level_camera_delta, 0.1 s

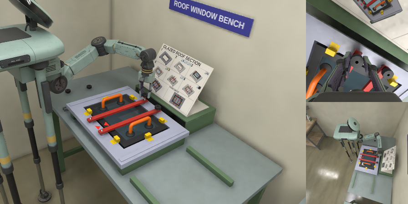R 23 803 1356, 0 100 0, 93 0 -36, 33. Base. Camera 953, 5 53 85, 100 -8 0

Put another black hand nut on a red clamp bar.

R501502500500500500492
